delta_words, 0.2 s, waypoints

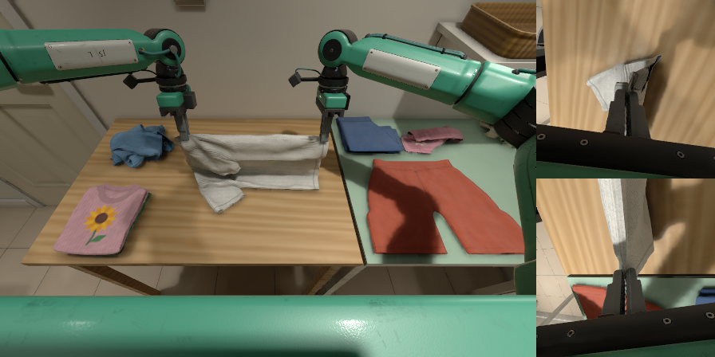R 153 410 453, 0 95 -30, 0 30 95, 3. L -229 410 458, 0 96 -30, 0 30 96, 4. Base. Head 0 53. Camera 590, 0 80 60, 100 0 0

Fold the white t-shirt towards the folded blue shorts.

R down 23 away 23 tipaway 0 close 3 L down 23 away 22 tipnear 1 close 4 B500500500 E499500
